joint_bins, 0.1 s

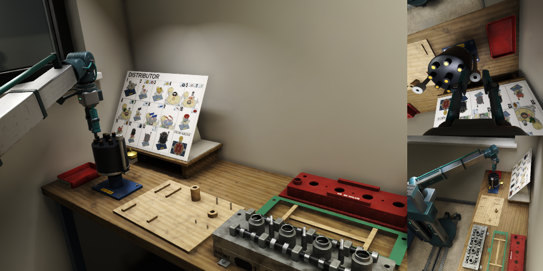R joints 60 101 182 182 0 -101 43, 452 -703 227, 0 0 -100, 97 -23 0, 30. Torso joints 654. Base. Camera -609 -66 587, 62 -71 -34, -77 -63 -8

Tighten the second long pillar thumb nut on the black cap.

128 128 128 128 128 128 85 81 128 128 128 128
